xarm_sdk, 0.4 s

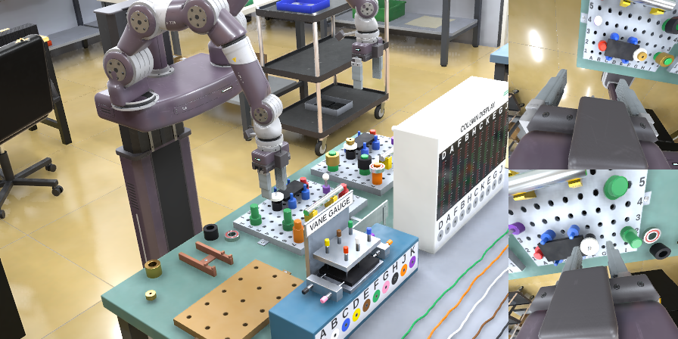R 441 -77 83, 0 0 -100, 0 -100 0, 47. L 404 424 215, 0 0 -100, 0 -100 0, 94. Base. Camera 1440 -1141 892, -63 63 -46, 74 67 -10
right.set_servo_cartesian([441.4, -76.6, 82.8, 179.8, -0.1, -0.2])
right.set_gripper_position(425)
left.set_servo_cartesian([403.6, 423.9, 215.2, 179.9, 0.1, 0.0])
left.set_gripper_position(850)
base.move(0.0, 0.0, 0.0)

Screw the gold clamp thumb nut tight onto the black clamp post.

right.set_servo_cartesian([439.9, -162.0, 101.7, 179.7, 0.1, -0.3])
right.set_gripper_position(353)
left.set_servo_cartesian([403.4, 423.3, 215.5, 180.0, 0.1, 0.0])
base.move(0.2, -0.2, 0.0)
